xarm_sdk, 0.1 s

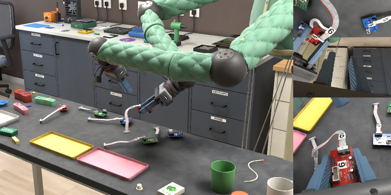R 701 184 919, 78 -15 -61, -18 -98 0, 39. L 761 142 988, -48 -22 -85, 43 -90 -1, 25. Camera 940 1725 1521, -15 -93 -34, -99 16 0
right.set_servo_cartesian([701.2, 184.2, 919.4, 179.7, -52.2, -10.3])
right.set_gripper_position(301)
left.set_servo_cartesian([761.4, 142.5, 987.5, -179.4, 32.2, 25.7])
left.set_gripper_position(192)

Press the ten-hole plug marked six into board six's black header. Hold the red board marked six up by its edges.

right.set_servo_cartesian([701.8, 164.5, 888.1, 179.7, -51.8, -10.2])
right.set_gripper_position(224)
left.set_servo_cartesian([761.4, 141.0, 987.5, -179.4, 32.1, 25.7])
